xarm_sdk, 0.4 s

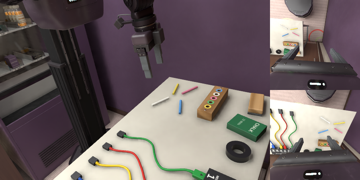R 497 -69 198, 8 6 -100, -20 98 4, 84. L 492 348 391, 0 0 -100, 0 100 0, 110. Camera 838 -546 466, -59 64 -50, 78 60 -15
right.set_servo_cartesian([496.6, -68.6, 197.6, 177.5, 5.1, -168.4])
right.set_gripper_position(649)
left.set_servo_cartesian([491.7, 348.1, 391.0, -179.9, -0.1, 180.0])
left.set_gripper_position(850)

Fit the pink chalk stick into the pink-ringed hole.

right.set_servo_cartesian([504.6, 5.3, 165.2, 175.5, 12.5, -153.1])
right.set_gripper_position(402)
left.set_servo_cartesian([492.1, 347.6, 391.1, -180.0, -0.1, 180.0])
